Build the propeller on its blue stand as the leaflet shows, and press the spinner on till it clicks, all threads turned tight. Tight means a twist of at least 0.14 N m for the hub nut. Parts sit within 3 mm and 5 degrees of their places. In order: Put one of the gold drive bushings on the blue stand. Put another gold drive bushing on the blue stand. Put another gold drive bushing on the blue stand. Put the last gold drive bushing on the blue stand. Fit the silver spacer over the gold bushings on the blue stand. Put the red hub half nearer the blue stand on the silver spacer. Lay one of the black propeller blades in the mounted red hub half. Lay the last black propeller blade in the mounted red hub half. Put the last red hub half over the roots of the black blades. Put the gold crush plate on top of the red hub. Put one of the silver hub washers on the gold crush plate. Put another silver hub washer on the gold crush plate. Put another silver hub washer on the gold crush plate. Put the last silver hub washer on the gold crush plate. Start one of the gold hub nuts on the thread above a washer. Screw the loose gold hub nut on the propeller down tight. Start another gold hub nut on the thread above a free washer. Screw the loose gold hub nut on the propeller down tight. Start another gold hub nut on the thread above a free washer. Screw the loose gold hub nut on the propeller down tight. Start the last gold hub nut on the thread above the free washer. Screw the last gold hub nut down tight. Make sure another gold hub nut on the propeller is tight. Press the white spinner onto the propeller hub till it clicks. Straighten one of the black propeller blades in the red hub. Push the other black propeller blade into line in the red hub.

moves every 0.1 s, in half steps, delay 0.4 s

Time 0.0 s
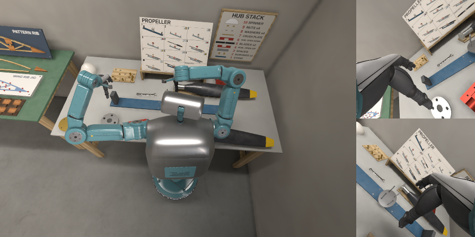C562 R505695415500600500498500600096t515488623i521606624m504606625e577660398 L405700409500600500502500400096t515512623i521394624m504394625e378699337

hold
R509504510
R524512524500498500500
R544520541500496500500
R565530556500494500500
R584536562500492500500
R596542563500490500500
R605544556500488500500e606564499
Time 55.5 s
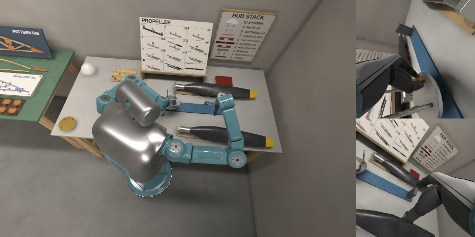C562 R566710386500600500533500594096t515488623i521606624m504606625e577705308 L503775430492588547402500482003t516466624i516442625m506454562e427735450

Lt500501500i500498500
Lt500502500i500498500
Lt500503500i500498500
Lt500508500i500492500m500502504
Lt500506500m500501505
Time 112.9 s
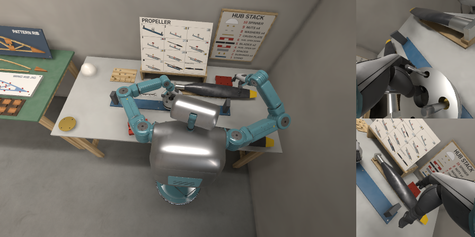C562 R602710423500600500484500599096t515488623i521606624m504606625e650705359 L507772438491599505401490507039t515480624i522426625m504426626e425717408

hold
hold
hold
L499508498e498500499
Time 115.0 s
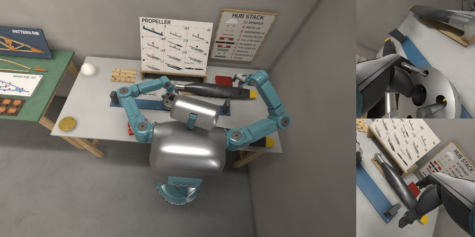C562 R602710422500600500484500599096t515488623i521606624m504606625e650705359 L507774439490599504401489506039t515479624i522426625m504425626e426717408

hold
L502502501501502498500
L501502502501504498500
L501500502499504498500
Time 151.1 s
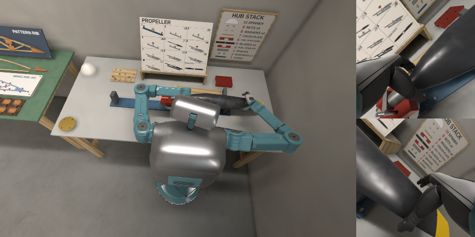C562 R638765429503597525507474596096t515481619i521613621m504614621e656705327 L526766438501600497493497400070t515496624i521410625m504411626e451718416

R496426499498498501500 L500418500e507452504
R487426498496496499500 L500418500e507456502
R460428493490490501500 L500430500e506462500
R431430487484486503500 L500448500
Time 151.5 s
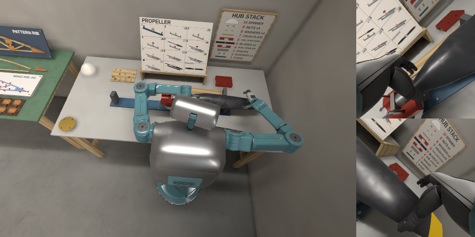C562 R638757429503597525507474596096t515481619i521613621m504614621e656703325 L526757438501600497493497400070t515496624i521410625m504411626e451714416

R411436483479482500500 L500472500
R402442479477478499500
R402450479479480500500e492532590
R411458481481484499500
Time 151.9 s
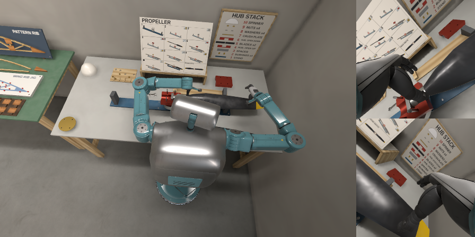C562 R634741428502598522504478597096t515481619i521613621m504614621e656702325 L527740438501600497493497400070t515496624i521410625m504411626e452704417

R433468485487490500500
R453480491492494500500
R476490497
hold
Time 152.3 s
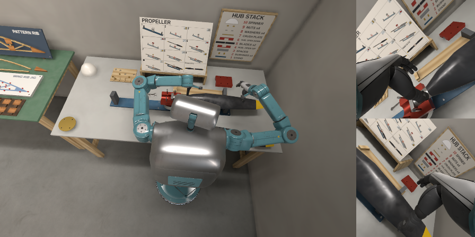C562 R614729423500600507490493599096t515481619i521613621m504614621e655709340 L527737438501600496493497400070t515496624i521410625m504411626e452702417

hold
hold
hold
hold
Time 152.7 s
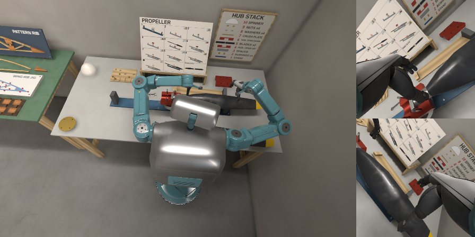C562 R603724421500600500484500599096t515481619i521613621m504614621e652711352 L526737438501600497493497400070t515496624i521410625m504411626e452702417

R500502500
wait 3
B498499498
B493496492
B486491483
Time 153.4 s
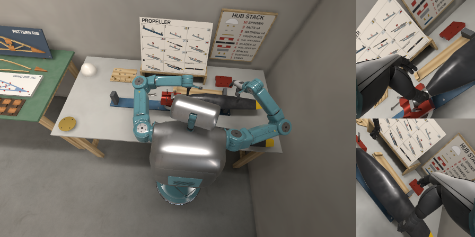C562 R603724421500600500484500599096t515481619i521613621m504614621e652711352 L527737438501600497493497400070t515496624i521410625m504411626e452702417

B479486473
R503500497 B471481464
B464477457
B459474450
B454472444
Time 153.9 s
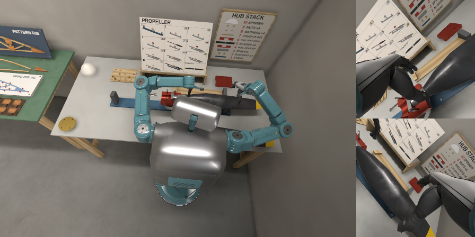C562 R607724416500600500487500599096t515481619i521613621m504614621e655711345 L531737435501600496490496401070t515496624i521410625m504411626e456702415

B450470438
B446468434
B443467431
B442466430
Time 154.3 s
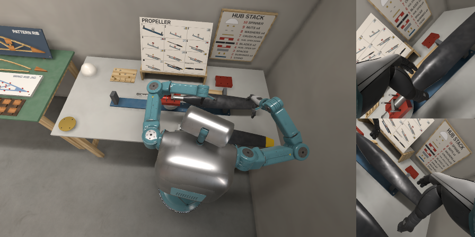C562 R627724387500600500500500600096t515481619i521613621m504614621e665711311 L554737415500600496477496403070t515496624i521410625m504411626e478702406

B442466430
B442466430
B444467431
B446468435
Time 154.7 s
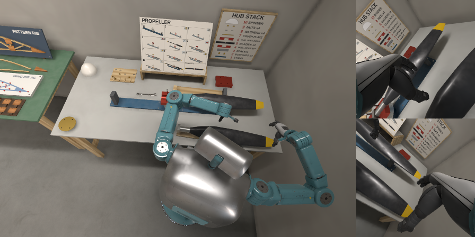C562 R650724338500600500520500598096t515481619i521613621m504614621e672711255 L584737380499600496458496409070t515496624i521410625m504411626e507702387

B450470439
B455472444
B460475450
B465479458
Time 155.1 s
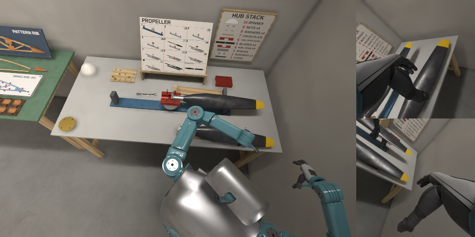C562 R662724281500600500541500591096t515481619i521613621m504614621e666711196 L608737337498600497439496421070t515496624i521410625m504411626e534702360

B472483466
B479487474
B487491482
B494495492
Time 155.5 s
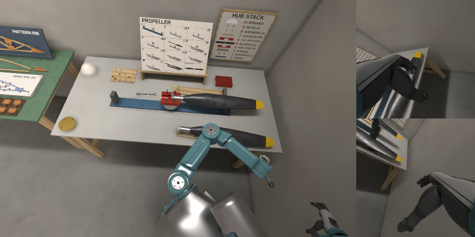C562 R663724234500600501556500583096t515481619i521613621m504614621e652711150 L620737298498600497426497432070t515496624i521410625m504411626e551702334

hold
hold
hold
hold
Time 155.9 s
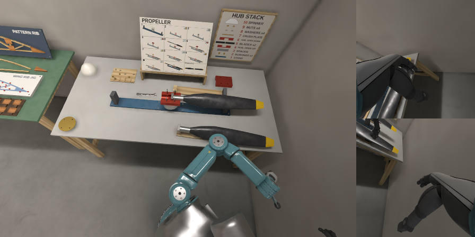C562 R661724211500600501563500577096t515481619i521613621m504614621e642711128 L622737279498600497421497439070t515496624i521410625m504411626e557702321

R509496481500504500500t500501501i500497502m500498501 L503508518502496499500t500501500i500499500m500499500
R517492459500508500500t500506504i500492504m500493504 L507518544501492498500t500507500i500494500m500493500
R526486434500514500500t500512505i500487504m500488503 L509528570503488495500t500512500i500488500m500488500
R530482412500520500500t500513504i500486503m500488502 L513536590507482494500t500515498m500484499
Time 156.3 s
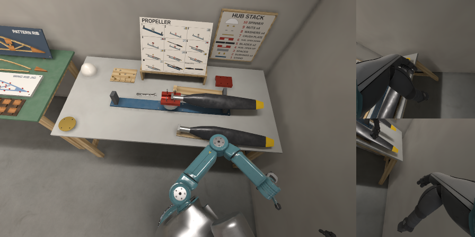C562 R661724211500600500563500577096t515481619i521613621m504614621e642711128 L623737279498600497421497439070t515496624i521410625m504411626e558702321

R531480395500526500500t500513502m500489501 L515542604510474491500t500516495i500484495m500483496
R526478386500528500500i500494501 L517544612512468490500t500513494i500487494m500487495
R519478390500528500500t500501500i500495500m500494500 L518546616514464490500e481518512
R514480402500524500500m500495500 L518548616515462489500e489518505
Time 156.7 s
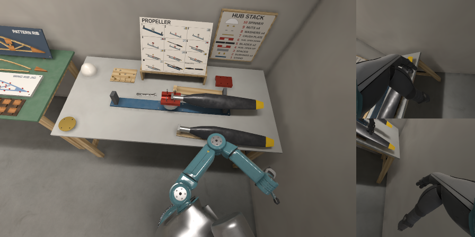C562 R664723203500600500568500573096t515486622i521605624m504607624e638708121 L624740288500600498424499435084t515503625i521404626m504404626e554705324

R508486424500516500500t500503500m500496500e441476470 L518546616515462489500e498520501
R503492447498508501500t500506500m500499500 L518546614516462491500
R500496473498504501500t501515501i500493501m500497500 L520548613517462493500
Rt500502500i501500500m500499500 L520546613517466495500
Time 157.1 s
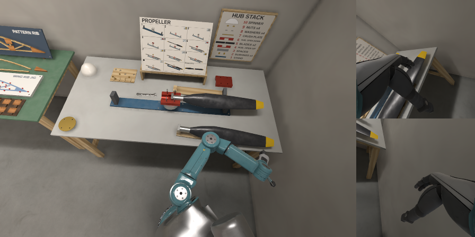C562 R670718179500600500581500558082t515498624i521594626m504596625e620698105 L628750312505600507441509420096t515519619i521388620m504387621e548709328

Ri500501500 L520544607513472496500
L518538595511478497500
L513530571510486497500
R500500500 L509518550506492498500
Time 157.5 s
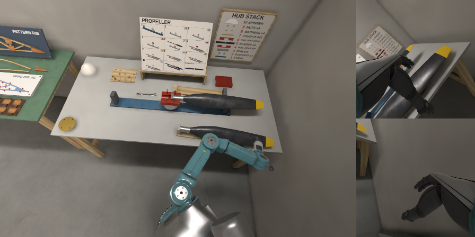C562 R671716167500600500586500552076t515501625i521592625m504593625e610694100 L631759334508598518463520409096t515520618i522386619m504386621e549714327

L506510525
hold
L502500499501500498500
hold
